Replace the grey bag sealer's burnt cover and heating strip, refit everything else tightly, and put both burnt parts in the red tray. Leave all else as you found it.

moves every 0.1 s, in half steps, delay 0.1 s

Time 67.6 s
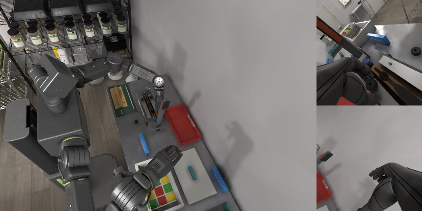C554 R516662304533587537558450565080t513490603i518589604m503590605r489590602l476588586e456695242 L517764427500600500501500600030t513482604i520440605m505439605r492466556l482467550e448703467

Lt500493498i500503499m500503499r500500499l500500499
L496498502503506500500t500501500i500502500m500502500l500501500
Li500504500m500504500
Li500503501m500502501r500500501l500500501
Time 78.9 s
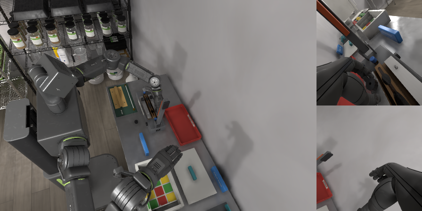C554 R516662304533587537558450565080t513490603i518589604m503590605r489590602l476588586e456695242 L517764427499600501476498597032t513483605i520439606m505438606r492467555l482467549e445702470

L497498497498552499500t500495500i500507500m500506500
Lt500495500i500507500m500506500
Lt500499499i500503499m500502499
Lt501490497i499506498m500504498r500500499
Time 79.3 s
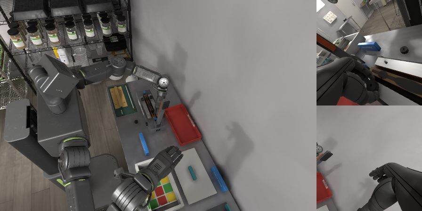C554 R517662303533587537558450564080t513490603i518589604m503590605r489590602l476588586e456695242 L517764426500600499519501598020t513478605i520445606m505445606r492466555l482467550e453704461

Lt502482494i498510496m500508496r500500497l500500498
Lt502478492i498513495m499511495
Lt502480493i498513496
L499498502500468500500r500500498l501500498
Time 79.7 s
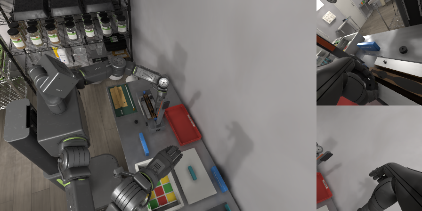C554 R517662304533587537558450565080t513490603i518589604m503590605r489590602l476588586e456695242 L517764426500600500519500598017t513475604i520446605m505446605r492466553l482467548e453704461

L499498502500422500500r500500498e453482555
L497498503501378498500t503480493r500500498l500500498
L496498502501356498500e427438574
L496498502498364499500t502480493m501509497r500500498l500500498
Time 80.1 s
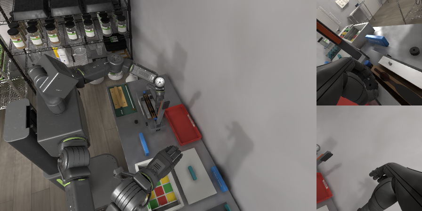C554 R516662304533587537558450565080t513490603i518589604m503590605r489590602l476588586e456695242 L517764426500600501485499599016t513475604i520446606m504447604r492466551l483467546e447701468

L497498500497386497500
L497498500495408496500e501406493
L496498499497418497500i498514495r500499498l500499499e511414481
L494498498497418500500e505462491
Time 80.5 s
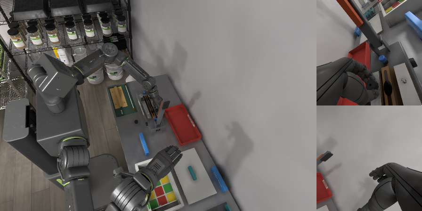C554 R516662304533587537558450565080t513490603i518589604m503590605r489590602l476588586e456695242 L517764426499600501424499565016t513475604i520446606m505446605r492466549l482467544e441688473

L494498498499412502500e491526511
L496498499498402499500
L497498500500386497500t506480493i497511496m499511495r499499499l500499499
L499496502500370497500t506482494m499510496e537540471
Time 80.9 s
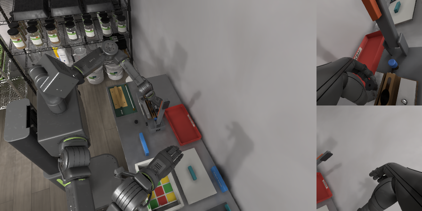C554 R517662304533587537558450565080t513490603i518589604m503590605r489590602l476588586e456695242 L516764426498600500402498522016t510474604i522447605m506445605r492466548l482466544e441686473

L499496502500390497500t502492498i498505499m500505499r500499500
L499496502501432498500t499500500i500501500m501499500r501501501l500501501
Lt498501500i501500500m501499500
L496498502500494500500t499501500i500499500m500498500
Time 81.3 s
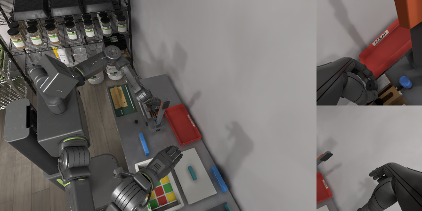C554 R517662303533587537558450565080t513490603i518589604m503590605r489590602l476588586e456695242 L517764426500600500408500461018t510476604i521446606m505445606r492465547l482465543e446692469

L496500502500534500500t500501500i500498500m500498500
L496500502500582500500t500503500i500496500m500496500e463488531
L496500502500612500500t502505500i499493499m500495500r500500502l501501503
L496498502500616500500i499495499r499499504
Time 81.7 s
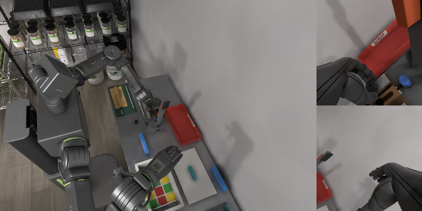C554 R516662304533587537558450565080t513490603i518589604m503590605r489590602l476588586e456695242 L517764426499600500403499474022t509477604i522444606m506442606r492466548l482466544e444691471

L496498502500608500500t503506501m500499500r499500504e488452505
L497498503498600499500t502506500i499500500l500500501
L502496504498592499500t503507501r500500502l500500501e496510505
L502498504497588497500r500500502l500500501
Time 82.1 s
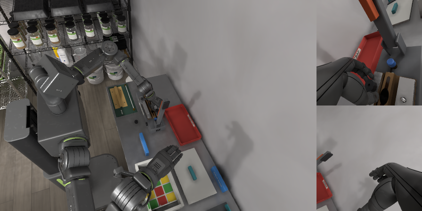C554 R516662304533587537558450565080t513490603i518589604m503590605r489590602l476588586e456695242 L516764426498600501408498538028t512480604i521439605m506439606r492466552l482467547e441685473

L500498503498592499500t501502500l500500501
L499500504498612499500t499499500r500500502l500500501
L499498502498632499500t499498500l500500501
L498498499497648500500t499498500l500500501e573556426
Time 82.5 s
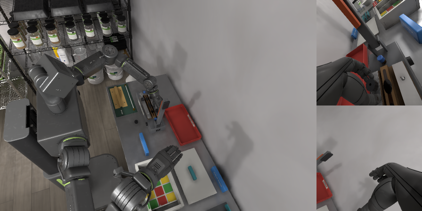C554 R516662304533587537558450565080t513490603i518589604m503590605r489590602l476588586e456695242 L517764427499600502440498580033t514485604i520439605m506439606r492466554l482467548e441696474

L497496497496638499500t499496500i500503500m500505500l500500502e585528412
L497496497496594499500t500491500i500509500m500506500
Lt500490500i500510500m500506499
Lt500495500i500504500m500506500
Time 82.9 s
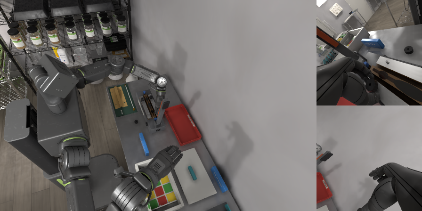C554 R517662304533587537558450565080t513490603i518589604m503590605r489590602l476588586e456695242 L517764426500600499513501599025t513480605i520442605m506443606r492466555l482467550e452703463

L496500502503504500500t500498499m500502499
Lt501489496i499504498m499505498r500500499l501500498
Lt502481493i498509497m499508496r500500497
Lt502482494
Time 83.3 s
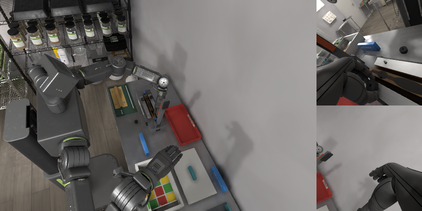C554 R516662304533587537558450565080t513490603i518589604m503590605r489590602l476588586e456695242 L517764426500600500519500598019t512477604i520445605m505446605r492466555l482467550e453703461

L496498502500498500500t502486496i499507498m500506498l501500498
L496498502500464500500r500500498
L496498502501416498500r500500498l500500498e448482561
L496498502501376498500r500500498l500500498
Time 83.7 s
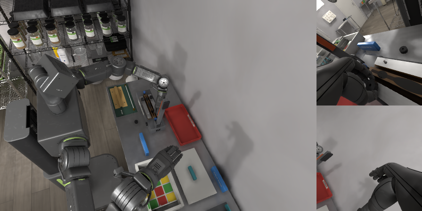C554 R517662304533587537558450565080t513490603i518589604m503590605r489590602l476588586e456695242 L517764426500600500515500599017t512476604i520446605m505446605r492466552l483467547e453703462

L496498502500356497500t503483495i498509497m500508497r500500498l500500498e432438571
L496498502497366497500t503482494i498510497r500500498
L496498499497388497500t503480493i498511497m500510496r500500498l500500498
L496498499496408499500r500499498l500499498
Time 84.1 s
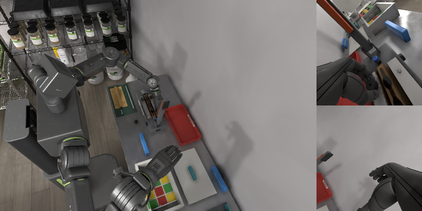C554 R516662304533587537558450565080t513490603i518589604m503590605r489590602l476588586e456695242 L517764426499600502445498583017t512475604i520445605m505446605r492466549l482467545e442695473

L496498499497420500500e511418481
L494500498497418500500m499509496e501472496
L494500498498410499500e494534510
L496498499500400497500i499511496r499499499l500499499
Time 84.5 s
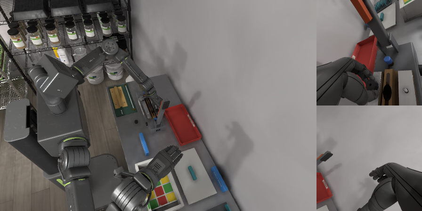C554 R517662304533587537558450565080t513490603i518589604m503590605r489590602l476588586e456695242 L517764426499600501411498546017t512475604i520446605m505446605r492465548l482466543e442682472

L499498502500384497500
L500498500500370497500t505484495i499509497m500509497l500499500
L498498499500394497500t501493498i499504499m500504499l500500501e543528465
Lt499500500i499500500m500499500r501501501
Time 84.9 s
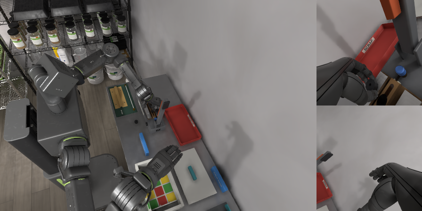C554 R516662304533587537558450565080t513490603i518589604m503590605r489590602l476588586e456695242 L516764426499600500401499485017t511475604i520446605m505446605r491464547l482465543e443691472

Lt499501500i499499500m500498500l500501500
L497498503502498501500t500501500i500498500m500498500
L497498503502538501500t501501500i500497500m500498500
L497498503502584501500t501504500i500495500m500496500l501500500
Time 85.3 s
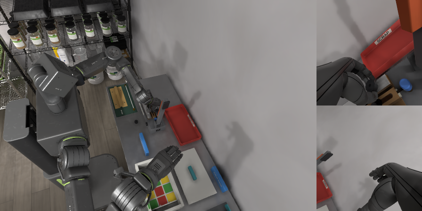C554 R516662304533587537558450565080t513490603i518589604m503590605r489590602l476588586e456695242 L517764426500600500409500459021t510477604i520444605m505443605r492465548l481466543e446692469

L497500503500612500500t502505500r500501502l500500501e457478535
L495500503498616499500t502506500r499501505l501501504
L495500503497608500500t502506500r499500504e490450502
L497496503498598499500t502507501r500500503l500501502e500470497
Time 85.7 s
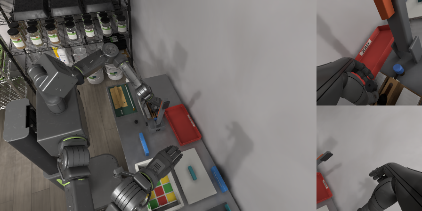C554 R516662304533587537558450565080t513490603i518589604m503590605r489590602l476588586e456695242 L516764426499600501401499511026t512478604i520439605m505440605r492466550l482466544e441689474

L502496504500590497500t502508501r500500502l500500501e497514503
L502496504500586497500t502507501l500500501
L500498503498594499500t500501500r500500502
L497498503497616500500t499498500l500500501
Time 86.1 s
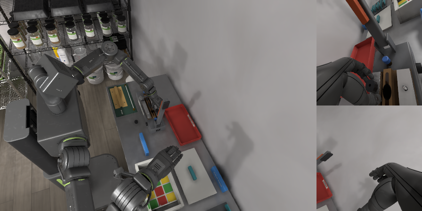C554 R516662303533587537558450565080t513490603i518589604m503590605r489590602l476588586e456695242 L517764426499600502421498561033t514485604i520439605m505439605r492466553l482467547e440689474

L499498502497636500500t499497500r500500502l500500501
L498498499497648500500l500500501e579556423
L498498496496634499500t500496500i500504500m501504500l501500502e579526413
L498496496496590499500t500491500i500510500m501510500
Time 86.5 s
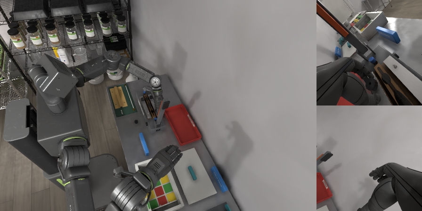C554 R516662304533587537558450565080t513490603i518589604m503590605r489590602l476588586e456695242 L517764427499600501480498598031t513483604i520439605m505439605r492466555l482467548e446702469

Lt500498500i500501500m500501500
L496498502t500492498i500503499m500503498r500500499l500500499
L495498503503502500500t501485496i499506498m499505497r500500497l500500498
Lt501481494i499510497m499509497
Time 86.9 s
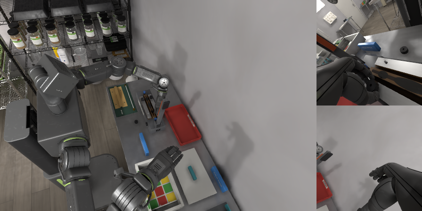C554 R517662303533587537558450564080t513490603i518589604m503590605r489590602l476588586e456695242 L517764426500600499519501598022t513478604i520443605m505444605r492466556l482467550e453703461

Lt502483495m500510497l500500498
Lm500510497r500500498l500500498
L497500500500496500500t502482494i499509497r500500498
L497500503501460498500i499509498r500500498l501499498
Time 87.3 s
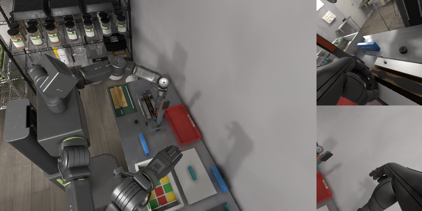C554 R517662304533587537558450565080t513490603i518589604m503590605r489590602l476588586e456695242 L517764426500600500519500598017t513475604i520446605m505445605r492466552l482467547e453703461

L497500503501412498500t502481493m500510496r500500498e447482563
L497500503501372498500t502480493r500500498l500499498
L496500502498356499500i498509497r500500498l500500498e431436570
L494498500497368497500
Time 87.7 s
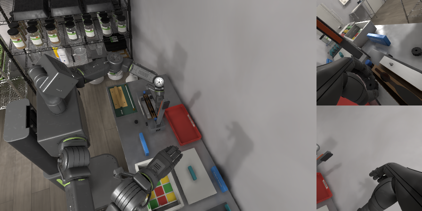C554 R516662303533587537558450565080t513490603i518589604m503590605r489590602l476588586e456695242 L517764426500600502481498598017t513475604i521446605m506445605r492466550l482466545e446700469

L496498499497392497500
L497500500497410497500r500499499l500499499
L496500499497420500500e510426482
L494500498497418500500e500480497
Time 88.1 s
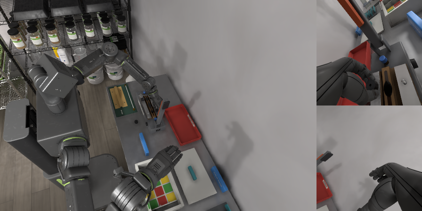C554 R516662304533587537558450565080t513490603i518589604m503590605r489590602l476588586e456695242 L517764426499600502423499563017t513475604i520446605m506445605r492466548l482466543e441687473

L496500499497410500500e492542512
L497498500500400497500r499499499
L499498502500382497500
L499498502500370497500t504485495i499507498m499510496e540542468
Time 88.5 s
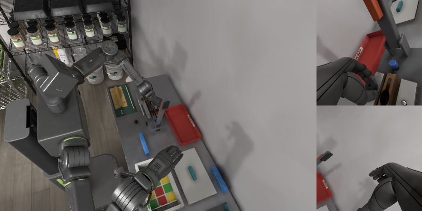C554 R517662304533587537558450565080t513490603i518589604m503590605r489590602l476588586e456695242 L516764426498600500402498519017t511474604i520446605m506444605r492465548l482465543e441687474

L499498502500398497500t501494498i499503499m500504499r501500500
L499498502501440498500t499500500i499500500m500499500r501501501
Lt499501500i500499500
L496500502502500501500t500501500i500498500m500498500
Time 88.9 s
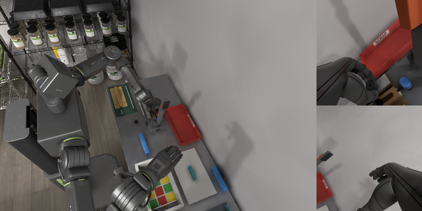C554 R517662303533587537558450565080t513490603i518589604m503590605r489590602l476588586e456695242 L517764426500600499408500461019t511476604i520446605m506444605r492465548l482465543e446692469

L496500502500544500500t500501500i500497500m500498500
L496500502500588500500t500505500i500495500m500495500l500500501e462484533
L496500505500614500500t501505500i500495500m500496500r499500503l500501503
L495498503500614500500i500497500m500498500r500501503e473462519
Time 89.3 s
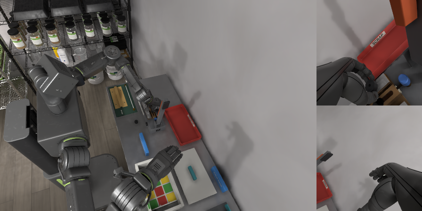C554 R516662304533587537558450565080t513490603i518589604m503590605r489590602l476588586e456695242 L517764426499600500402499478023t511478604i520442605m506441605r492466548l482465543e444692471

L495498503498608499500t501506501r500500505l500502504e496452499
L500496503498598499500t502507501m499500500r500500504l500500503e500474497
L503496505500592497500
L502496504500586497500t502506501r500500502l500500503
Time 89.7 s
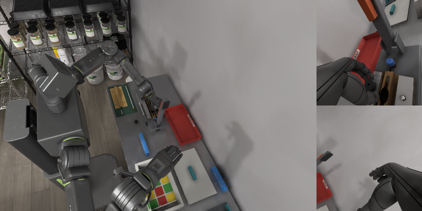C554 R516662304533587537558450565080t513490603i518589604m503590605r489590602l476588586e456695242 L516764426498600501409498541029t512480604i520439605m506439605r492466553l482467547e441685473

L500498503498596499500t500500501
L497498503497616500500t499498500r500500501
L499498502497638500500
L498498499496650499500e577556421
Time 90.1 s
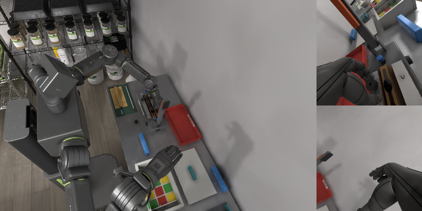C554 R516662304533587537558450565080t513490603i518589604m503590605r489590602l476588586e456695242 L517764427499600502443498582033t513484605i520439605m505439605r492466555l482467550e441696474

L498498496496630499500t500494500i500504500m500505500
L498498496497584500500t500489500i500510500m500510500
Lt500495499i500501500m500502499
L496498502t500499500i499500500m500501500
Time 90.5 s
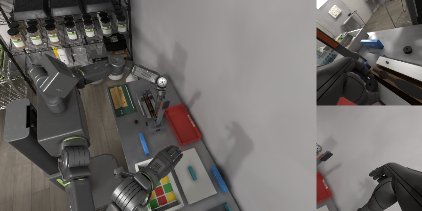C554 R517662304533587537558450565080t513490603i518589604m503590605r489590602l476588586e456695242 L517764426500600499514501599022t513478605i520443605m505443605r492466555l482467550e452704462

Lm500504500
Lt501492498i499505499m500504499l501500499
Lt501484495i499509498m500507497r500500498l501500498
Lt501484495m500507497
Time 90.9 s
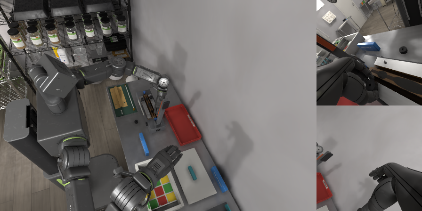C554 R516662304533587537558450565080t513490603i518589604m503590605r489590602l476588586e456695242 L517764426500600500519500598020t513477605i519444605m505445606r492466555l482467550e453704461

L497498500500494500500r500500497l500500498e502492501
L496498502501456498500l500500498e473486535
L496498502501408498500r500500498
L496498502501370498500r500500498l500500498e423464582
